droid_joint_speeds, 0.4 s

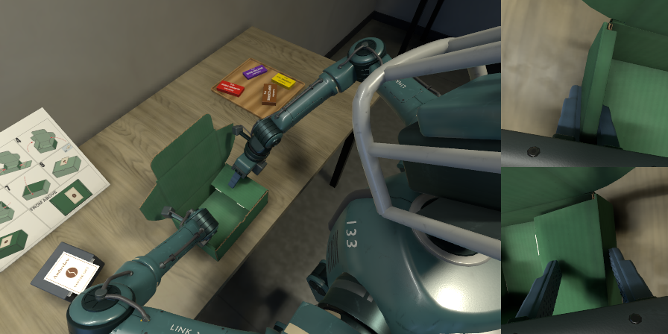R joints 89 36 -115 104 70 -43 73, 484 -86 78, 28 31 -91, 11 -95 -29, 53. L joints 88 28 -125 102 49 -54 96, 491 127 24, 42 1 -91, 2 -100 0, 9. Torso joints 431. Base. Camera 116 281 863, 38 -44 -81, -78 -63 -2

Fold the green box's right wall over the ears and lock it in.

[0.00, -0.25, -0.12, -0.02, -0.41, -0.30, 0.49, 0.53, 0.00, 0.00, 0.00, 0.00, 0.00, 0.00, 0.00, 1.00, 0.000, 0.000, 0.000, 0.000]
